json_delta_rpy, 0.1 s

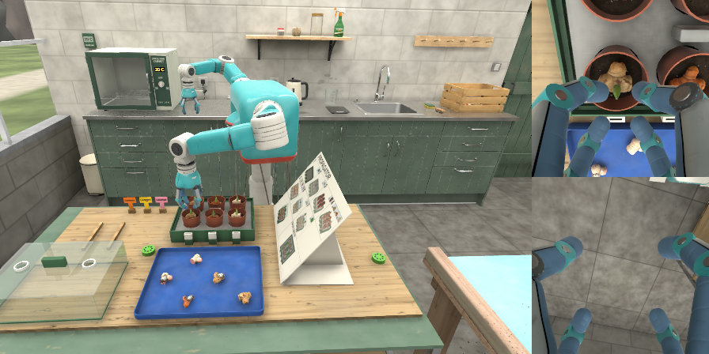R 328 -394 245, 0 -1 -100, 64 77 0, 80, tips 0 -46 123, 46 0 123, 0 47 123, -47 0 123. L 344 438 133, -1 -1 -100, -81 -59 2, 30, tips 0 22 123, 22 0 123, 0 -22 123, -22 0 123. Base. Camera 307 1380 692, -21 -87 -45, -97 22 2

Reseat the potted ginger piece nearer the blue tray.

{}
